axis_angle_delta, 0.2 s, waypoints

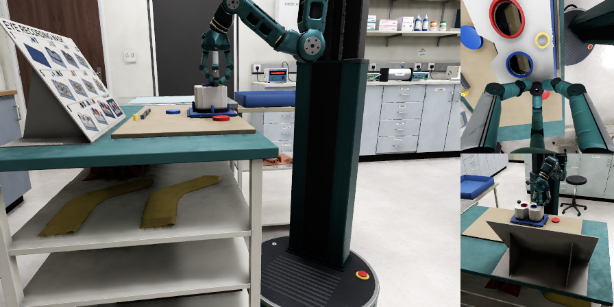R 244 -251 988, 0 1 -100, -10 100 1, 19, tips 0 -19 151, 15 9 151, -15 9 151. Base. Camera 1046 402 1014, -77 -58 -26, -60 80 -1

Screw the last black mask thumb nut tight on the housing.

position: 0.0 -0.1 0.0; rotation: -0.01 0.01 -1.00 29.6; gripper: 0.5; thumb: 0.0 0.6 -0.2; index: -0.8 -0.5 -0.4; middle: 0.9 -0.5 -0.4
base: 0.0 0.0 0.0
